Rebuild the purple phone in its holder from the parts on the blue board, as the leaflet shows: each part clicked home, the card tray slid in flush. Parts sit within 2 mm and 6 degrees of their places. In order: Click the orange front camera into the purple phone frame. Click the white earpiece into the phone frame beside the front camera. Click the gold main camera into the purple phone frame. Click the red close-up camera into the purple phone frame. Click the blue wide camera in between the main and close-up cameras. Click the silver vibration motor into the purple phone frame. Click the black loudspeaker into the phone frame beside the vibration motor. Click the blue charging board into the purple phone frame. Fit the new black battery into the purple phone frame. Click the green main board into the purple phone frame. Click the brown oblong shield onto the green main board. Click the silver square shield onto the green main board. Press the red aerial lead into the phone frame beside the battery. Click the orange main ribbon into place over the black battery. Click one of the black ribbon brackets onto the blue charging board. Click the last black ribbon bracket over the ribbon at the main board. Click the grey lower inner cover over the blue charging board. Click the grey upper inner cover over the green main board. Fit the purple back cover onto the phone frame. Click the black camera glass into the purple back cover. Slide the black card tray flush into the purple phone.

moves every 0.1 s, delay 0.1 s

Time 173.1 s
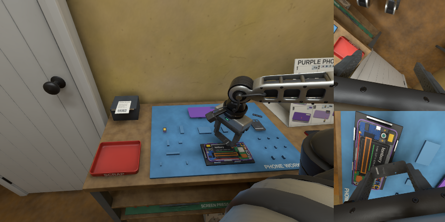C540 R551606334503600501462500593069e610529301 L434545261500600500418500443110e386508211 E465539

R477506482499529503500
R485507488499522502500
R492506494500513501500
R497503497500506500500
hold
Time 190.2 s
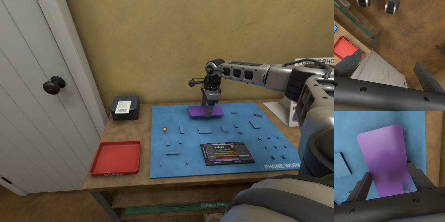C540 R550609383500600501494499600076e590539323 L434545261500600500418500443110e386508211 E465539

R506493461
R507495456
R507496454
R507498453499501500500
R507500453
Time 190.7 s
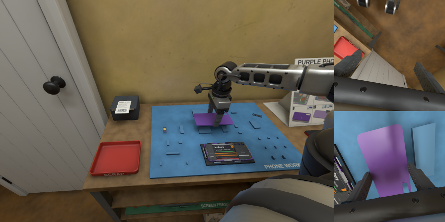C540 R554605358500600501495499600076e605533309 L434545261500600500418500443110e386508211 E465539

R507501454
R507502454
R507504455
R506505462e511493478
R505506470499501500500
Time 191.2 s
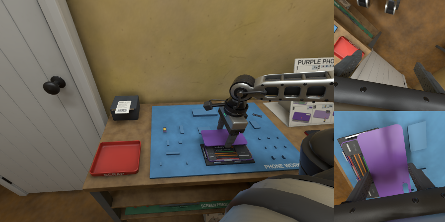C540 R557607335500600501495499600076e613526295 L434545261500600500418500443110e386508211 E465539

R503506482
R502506490
hold
hold
hold
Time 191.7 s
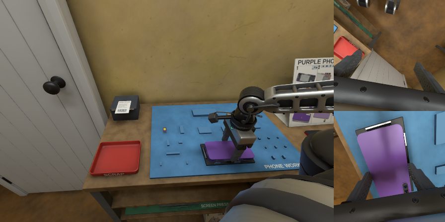C540 R559609328500600500496500600076e615525292 L434545261500600500418500443110e386508211 E465539

hold
R500502500
R500504500
R500505501
R500505500
R500505499
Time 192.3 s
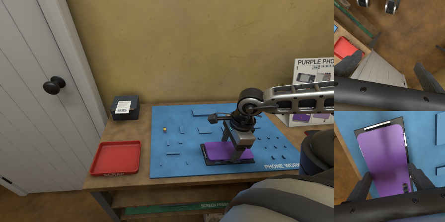C540 R559611328500600500496500600076e614526293 L434545261500600500418500443110e386508211 E465539

R501506499
R502510499
R502513499
hold
hold
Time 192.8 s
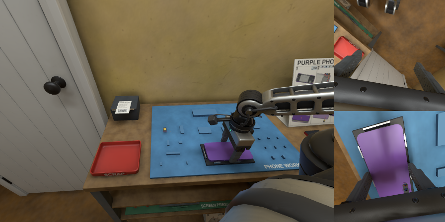C539 R559612329500600501496499600076e614526294 L434545261500600500418500443110e386508211 E465539

R501506499
R501502499
R501501499
R501501499500500499510
R501501499500500499509
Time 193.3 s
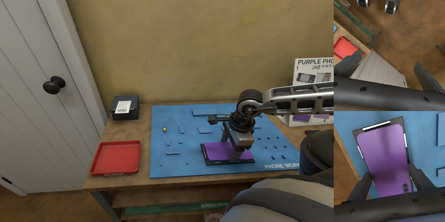C540 R559611328500600501496499600077e614525294 L434545261500600500418500443110e386508211 E465539

hold
hold
R500499500
R500495500
R501490501
R505489506500501500500
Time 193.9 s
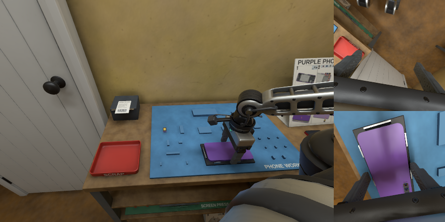C540 R559610328500600501496499600085e614525293 L434545261500600500418500443110e386508211 E465539

R512491512500502500500
R521493521500505500500
R528495528500507500460
R533496532500508500460e502502496
R536497534500509500460
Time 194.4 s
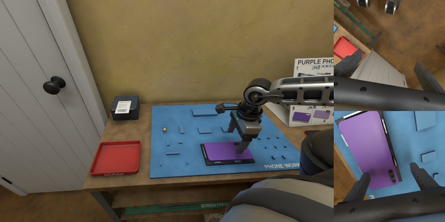C540 R571606341500600500506500600054e616524290 L434545261500600500418500443110e386508211 E465539

R536498535500509500470
R536499536500508500500
R536500536500508500500
R537501535500509500500
R537502535501509500500
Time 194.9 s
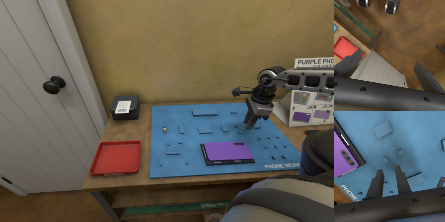C540 R589605358499600500521500598024e613526296 L434545261500600500418500443110e386508211 E465539

R537502535501509499500
R537503536500509499500
R535505535500508499500
R530506530501508499500
R524506523501508499500
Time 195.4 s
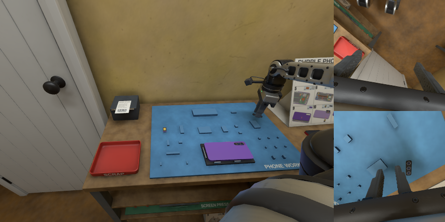C540 R609607377500600500537500593024e605533309 L434545261500600500418500443110e386508211 E465539

R515506514501505499500
R508506508500503499500
R504504503
hold
R501500500
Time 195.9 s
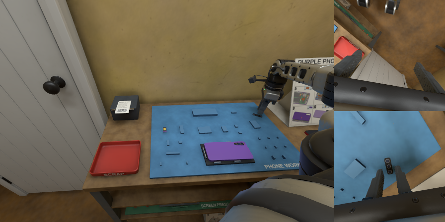C540 R615610383500600500543500590024e600537315 L434545261500600500418500443110e386508211 E465539

hold
hold
R499506500500502500500
R498511500500503501500
R499513500
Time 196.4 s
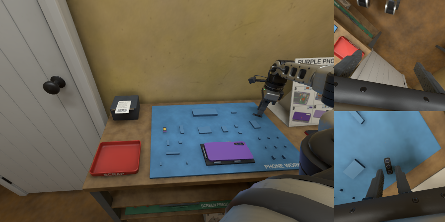C540 R615612383500600500545500589024e599538315 L434545261500600500418500443110e386508211 E465539

R500512500
R500508500
R499505500
hold
hold
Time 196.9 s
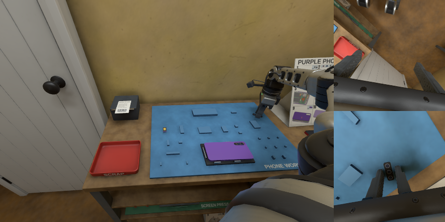C540 R615616383500600500546500589025e598539316 L434545261500600500418500443110e386508211 E465539

R500501500500500500486
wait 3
R500501500500500500496
hold
hold
R500493500
